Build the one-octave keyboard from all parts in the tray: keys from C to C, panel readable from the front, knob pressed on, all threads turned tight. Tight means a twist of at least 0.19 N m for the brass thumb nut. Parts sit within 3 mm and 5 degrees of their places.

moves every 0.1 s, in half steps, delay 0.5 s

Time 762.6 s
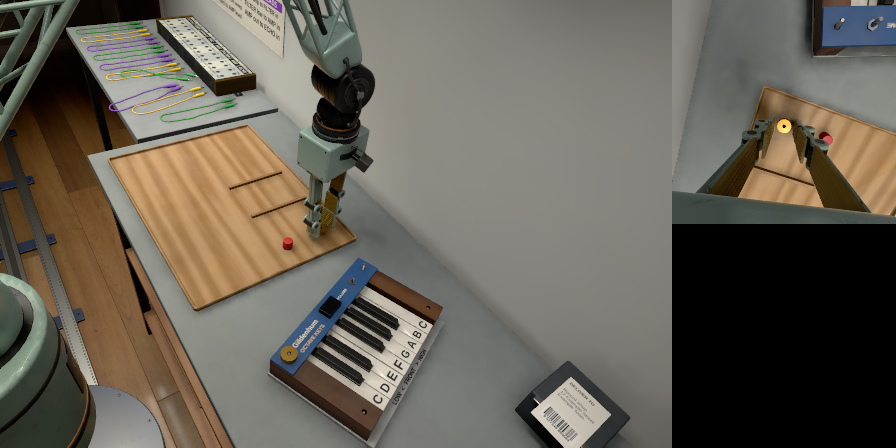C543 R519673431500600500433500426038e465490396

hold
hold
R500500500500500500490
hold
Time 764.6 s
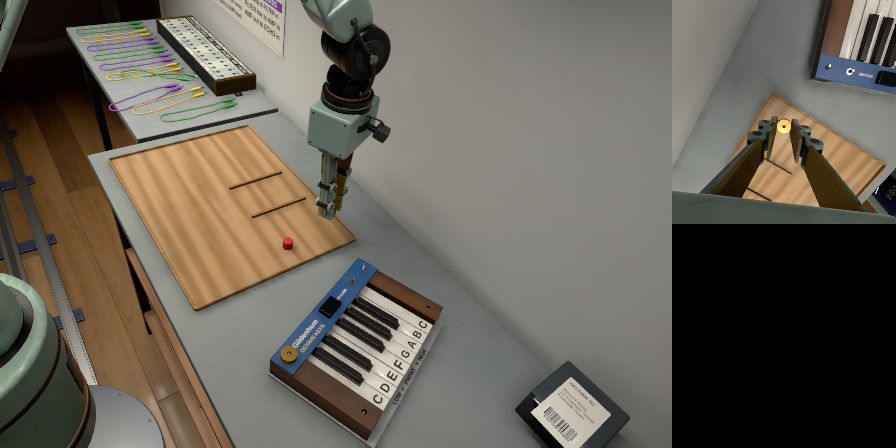C543 R523653425501600501454501411025e455481386

R537518439496476497500
R527524458
R514526478496496499500
R503522492
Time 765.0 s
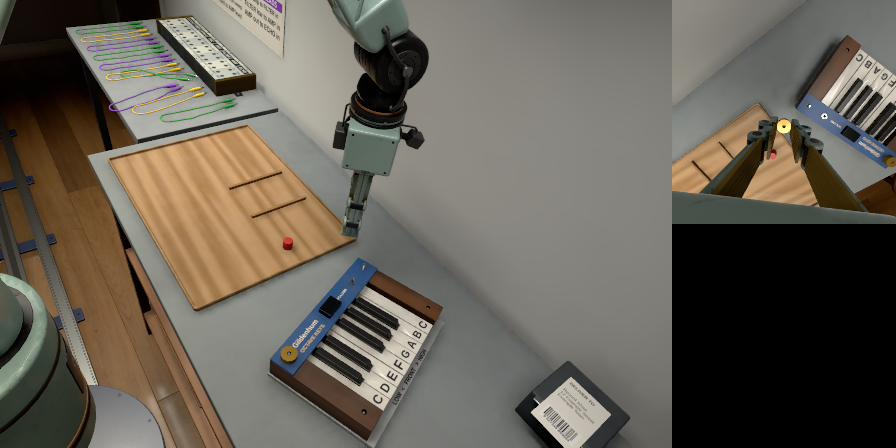C543 R534649407499600502492502400025e458479375

R500514500498500498500
hold
hold
hold
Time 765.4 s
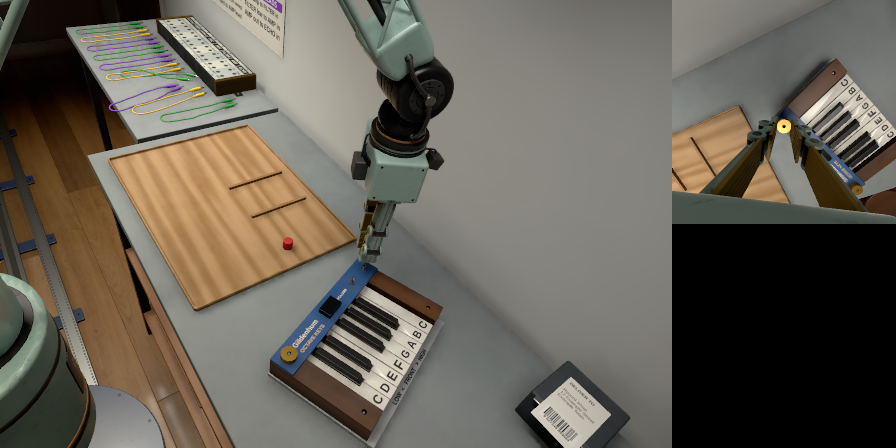C543 R541653395499600501507501400025e464482369

R500502500
R500506500
R500508500
R500510500
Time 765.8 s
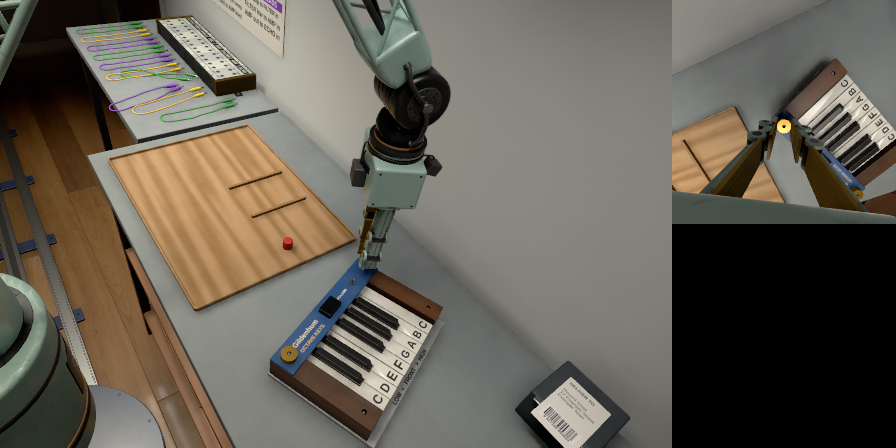C543 R541655395500600500507500400025e466483370

R500510500
R500512500
R498510500
R500510500
R500506500
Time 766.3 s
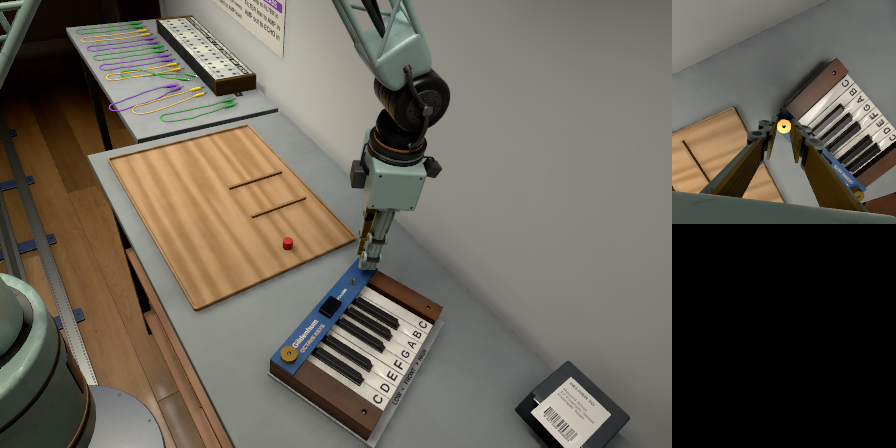C543 R541656395500600500507500400025e467483370

hold
R500500500
hold
hold
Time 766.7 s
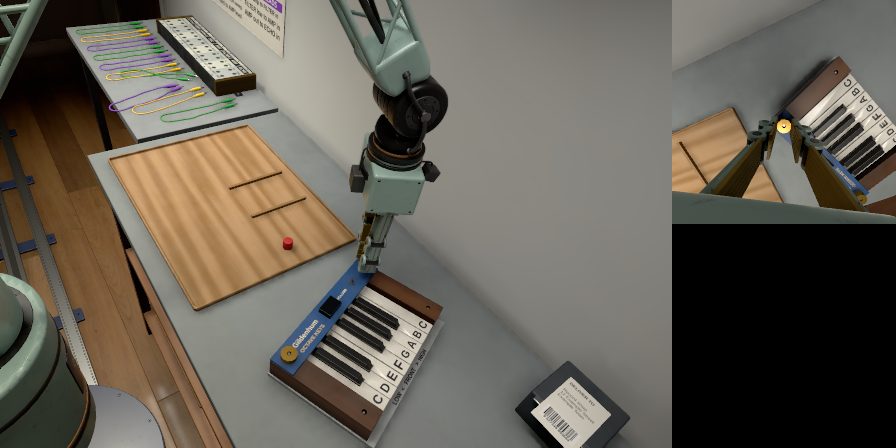C543 R541659395500600500507500400025e468484370

hold
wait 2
R500500500500532500500
R500500500500566500500
R500500500500580500500
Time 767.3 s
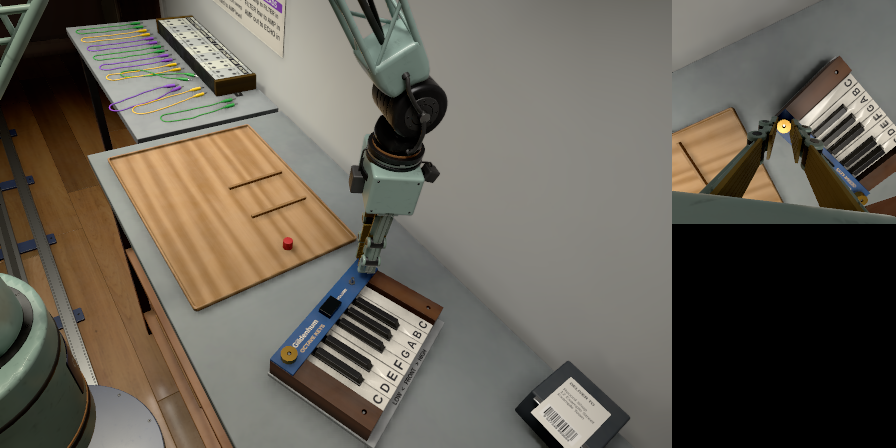C543 R541659395500600500507500400025e468484370

R500500500500582500500
R500500500500582500500
R500500500500582500500
R500500500500580500500
R500500500500562500500
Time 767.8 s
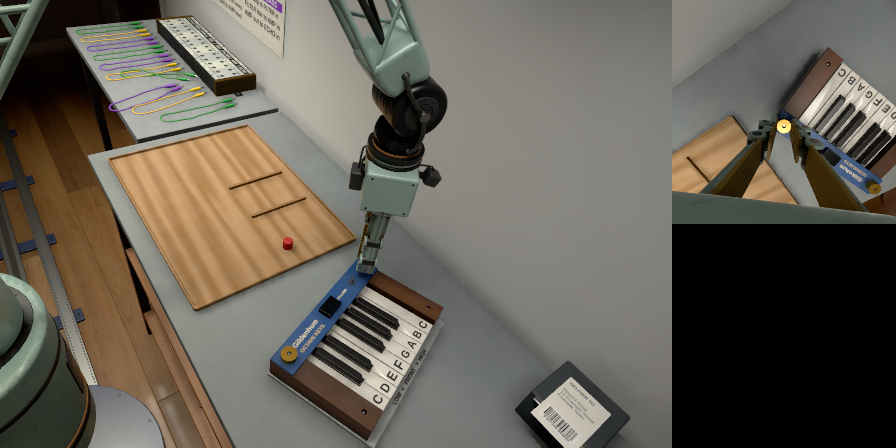C543 R541659395500600500484500401025e468484370

R500500500500542500500
R500500498500530500500
R500500498500528500500
R500500500500526500500
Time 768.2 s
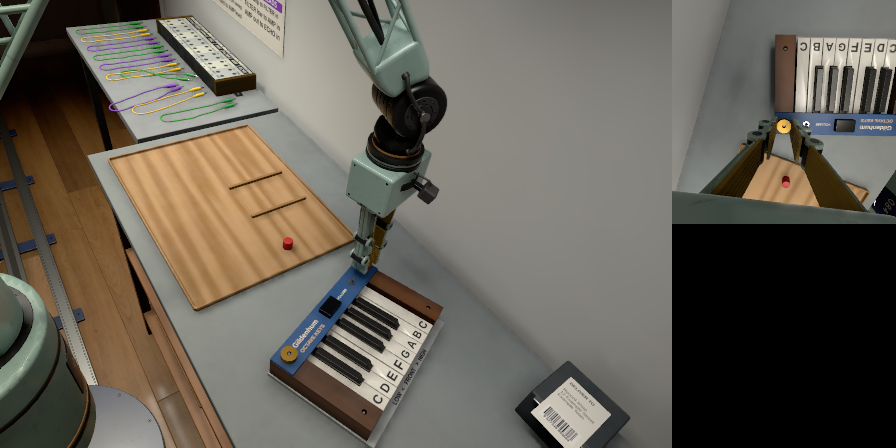C543 R541659395500600500430500428025e468484371

R500500500500526500500
R500500500500528500500
R500500498500528500500
R500500500500526500500
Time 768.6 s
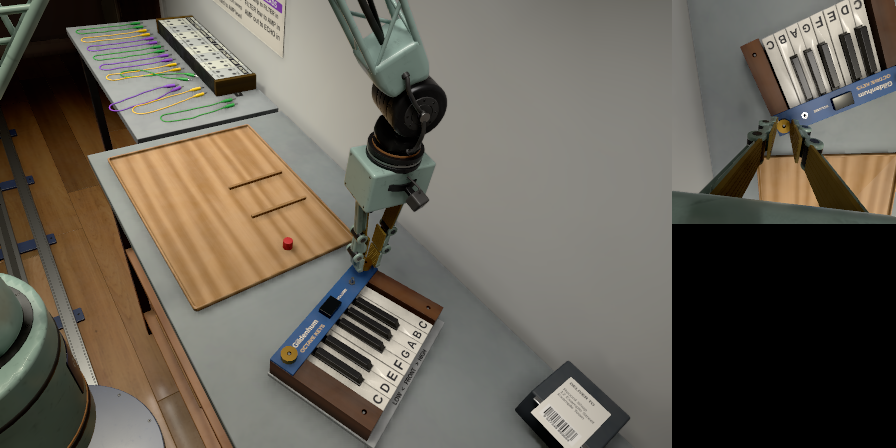C543 R541659395500600500410500456025e468484371

R500500500500526500500
R500500500500528500500
R500500498500528500500
R500500498500528500500
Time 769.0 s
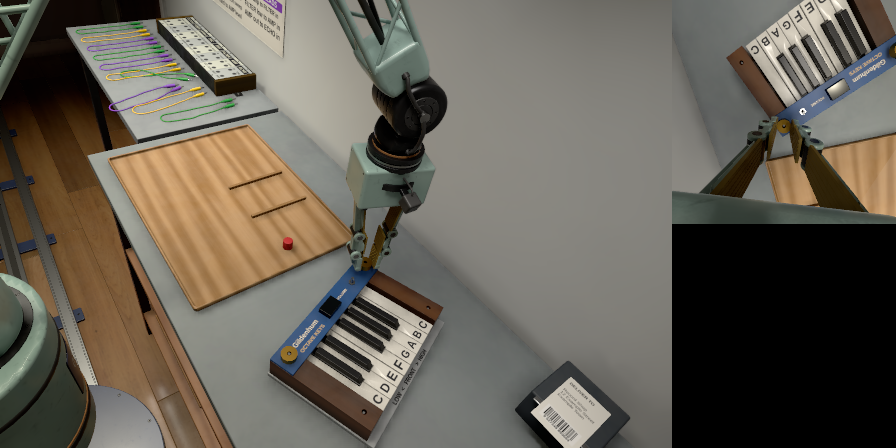C543 R541659395500600500403500477025e468484371

R500500500500528500500
R500500500500540500500
R500500500500562500500
R500500498500578500500
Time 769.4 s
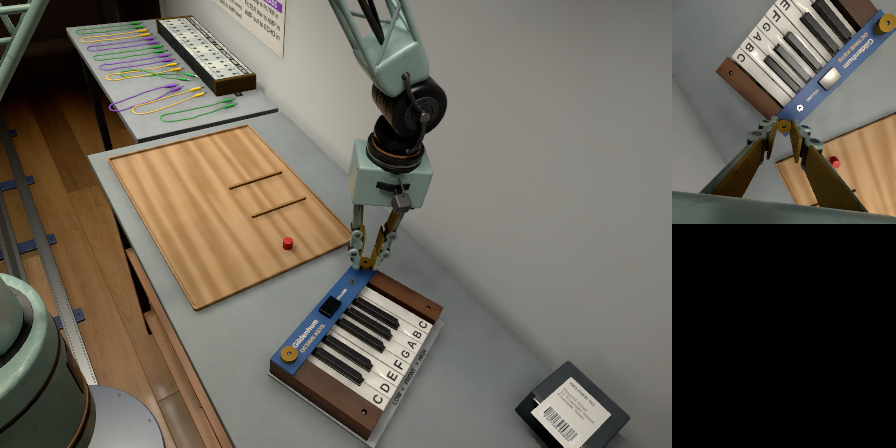C543 R541659395500600500400500497025e468484370

R500500500500582500500
R500500500500580500500
R500500500500580500500
R500500500500580500500
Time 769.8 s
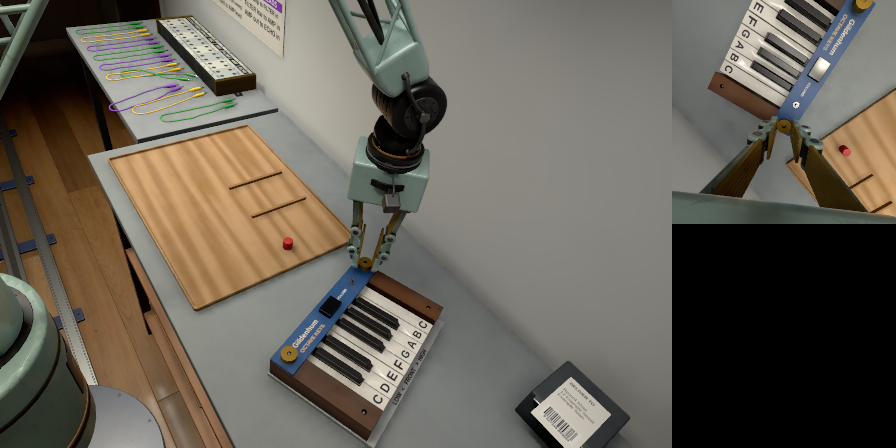C543 R541659395500600500402500521025e468484371

R500500500500582500500
R500500500500582500500
R500500500500580500500
R500500500500580500500
